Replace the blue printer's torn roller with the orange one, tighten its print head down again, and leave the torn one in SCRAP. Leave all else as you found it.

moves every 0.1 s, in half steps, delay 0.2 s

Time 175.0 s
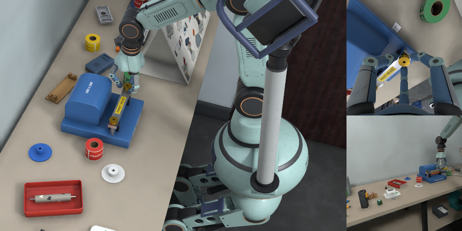C547 R505808565500600500600500504033t500476646i521512647m479512646e576699553

R502500500500384500500
R500500500500384500500
R500500500500384500500
R500500500500384500500
R500500498498382500500
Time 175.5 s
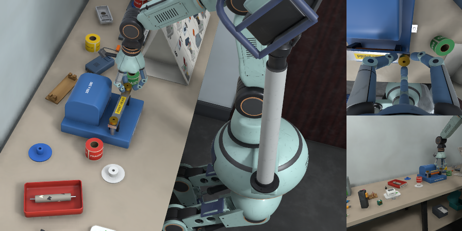C547 R505808565500600500554500584033t500475646i521512647m479512646e577699552

R500500500498380500500
R500500500500382500500
R500500500500382500500
R500500500500384500500
R500500500500384500500
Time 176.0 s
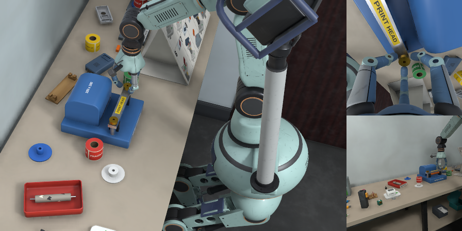C547 R505808565500600500448500586033t500475646i521512647m479512646e577699552

R500500500500382500500
R500500500498380500500
R500500500498382500500
R500500500500384500500
R500500500500384500500
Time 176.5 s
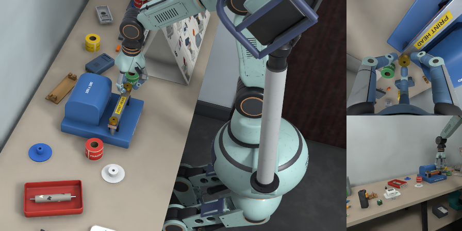C547 R505808564500600500400500491033t500475646i521512647m479512646e577699552

R500500500500382500500
R500500500500384500500
R500500500500382500500
R500500500500384502500
R500500500500382502500
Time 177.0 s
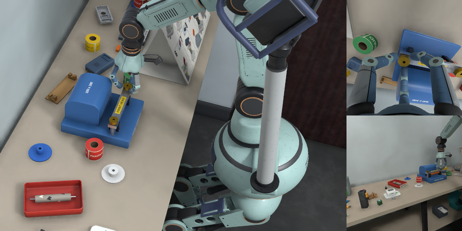C547 R505808565500600500464500407033t500475646i521512647m479512646e576699552

R500500500500382500500
R500500500500384500500
R500500500500382500500
R500500500500390500500
R500500500500434500500
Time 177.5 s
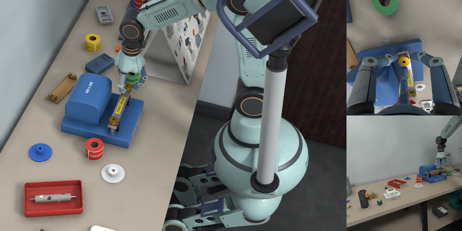C547 R505808565500600500567500426033t500475646i521512647m479512646e577699552

R500500500500478500500
R500500500500496500500
hold
hold
Rt500505500i494497500m505497500
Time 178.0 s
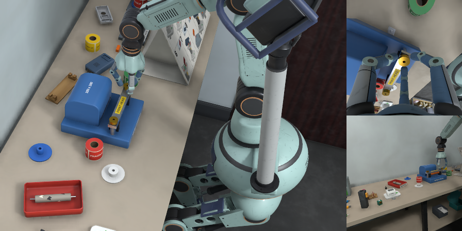C547 R505808565500600500596500470033t500475646i521512647m479512646e577699552

Rt500511500i490495500m510494500
Rt500505500i497499499m503498500
Rt500502499i495497497m504498498
Rt500505496i491494494m508496495
hold
R500498500500504500500i491495496m507496496
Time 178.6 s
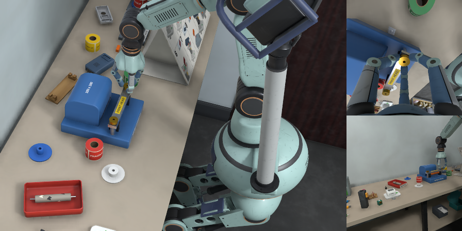C547 R505808565500600500595500470024t500480647i518510647m483510647e577699552

R500498500500526500500
R500498500500552500500
R500498500500580500500
R500498500500604500500t500506498m507495496
R500498500500614500500t500507497i490495495m509495495
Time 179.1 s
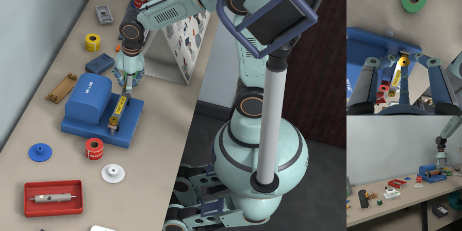C547 R505809565500600500588500452022t500480646i517509646m484509646e576699552

R500498500500616500500t500508497i489494495m510494495
R500498500500618500500
R500498500500618498500
R500498500500616498500
R500498500502618500500
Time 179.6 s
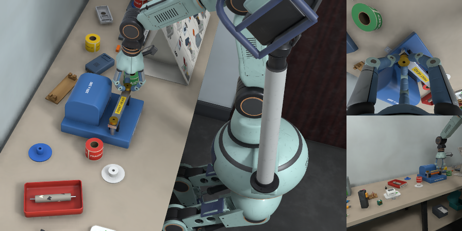C547 R505809564500600500500500400022t500481646i517509646m484509646e577699552

R500498500502618500500
R500498500500618500500
R500498500500618500500
R502498500500616500500
R502498500500618500500
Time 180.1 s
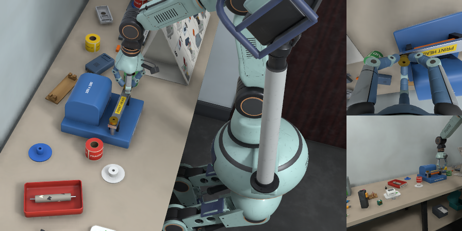C547 R505809564500600500411500455022t500481646i517509646m484509646e576699552

R502498500500618500500
R500500500500616500500
R500498500500618500500
R502498500500618500500
R502500500500618500500
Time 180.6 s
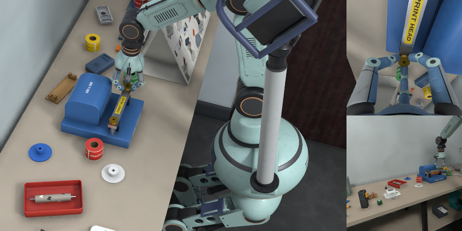C547 R505809565500600500420500560022t500481646i517509646m484510646e576699553

R500498500500616500500
R500498500500616500500
R500500498500618500500
R500498498500618498500
R500498500500618498500
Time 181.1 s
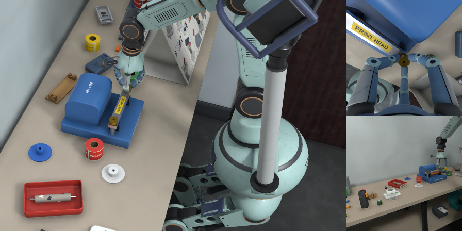C547 R505809565500600500519500598022t500481646i517509646m484510646e576699553

R500500500502616500500i488495494m508492495
R500500500502618500500
R500498500500612500500t500504498i491499496m503492497
R500498500500570500500t500505498i489500496m503490497
R500500502500526500500t500507497i487501495m503488496
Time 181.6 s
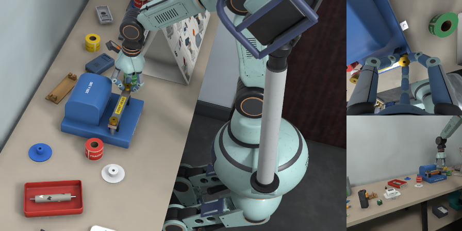C547 R505809564500600500596500527022t500481646i518507646m486512645e576699552

Rt500509496i486501495m504486495
Ri486502495m503485495
R500498500t500506497i490501497m505493497
Rt500502499i497500499m501496499
Rt500499500i501500500m499501500
Rt500497500i503501500m497501500
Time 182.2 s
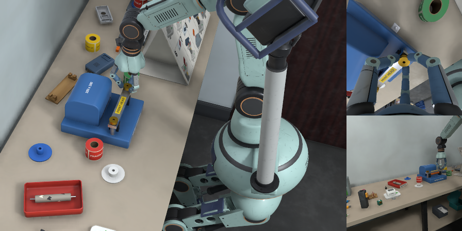C547 R505809565500600500600500496022t500480646i517507646m486513646e576699553

R500500500t500497500i503502500m497501500
hold
R500500500500496500500i502502500m497500500
R500500500500474500500t500499500i501503500m496498500
R500500500500448500500i501503501m496498501
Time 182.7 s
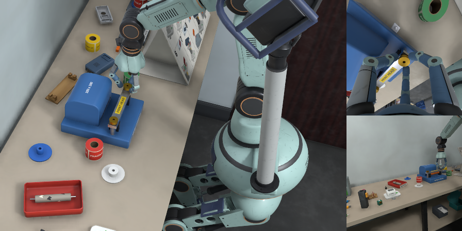C547 R505809565500600500600500496030t500477646i520508646m483515646e576699552

R500500500500422500500i501503501
R500500500500402500500
R500500500500394500500t500499501i500501500m499499500
R500500500500394500500
R500500500498394500500
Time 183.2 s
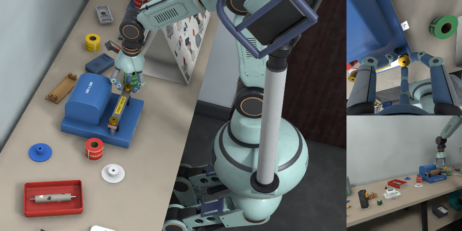C547 R505809565500600500586500551034t500476646i522512647m479513647e576699552

R500500500498392500500
R500500500500392500500
R500500500500392500500
R500500500500392500500
R500500500498390500500
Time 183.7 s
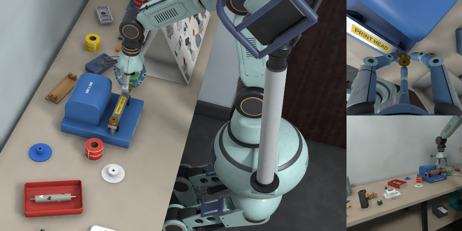C547 R505809565500600500502500600034t500475647i522512647m478512647e576699552

R500500500498390500500
R500500500500394502500
R500500500500392502500
R500500500500400500500
R500500500500438498500
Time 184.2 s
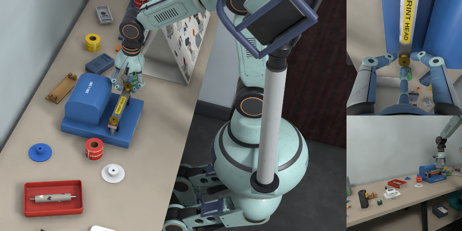C547 R505809565500600500415500553034t500475647i522512647m478512647e577699552

R500500500500480500500
hold
R500500500500500500500
Rt500507500i495497500m505497500
Rt500504499i498499499m502499499
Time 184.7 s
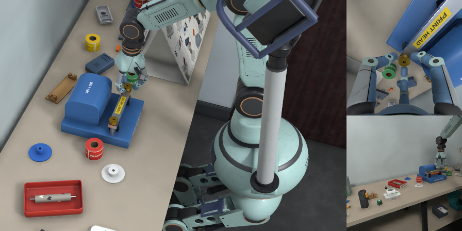C547 R505809565500600500400500508034t500475647i522512647m478512647e577699552

Rt500506498i493497498m507496498
Rt500506500i496498500m504498500
Rt500499500
Rt500501499i498499499m502499499
Rt500505497i494496496m507496496
